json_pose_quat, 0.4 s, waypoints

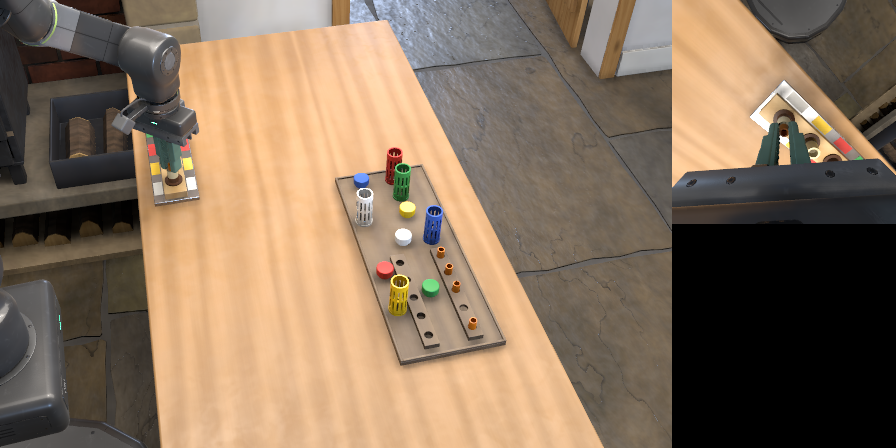R 401 264 65, 0 0 -100, -72 69 0, 11. Base. Camera 359 -895 1040, 20 68 -71, 96 -28 0
{"arm": {"position": [0.401, 0.264, 0.065], "rotation": [0.000, -0.393, 0.920, 0.000], "gripper": 0.011}, "base": [0.000, 0.000, 0.000]}

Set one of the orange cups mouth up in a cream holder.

{"arm": {"position": [0.402, 0.264, 0.064], "rotation": [-0.001, -0.394, 0.919, -0.001], "gripper": 0.025}, "base": [0.000, 0.000, -0.001]}
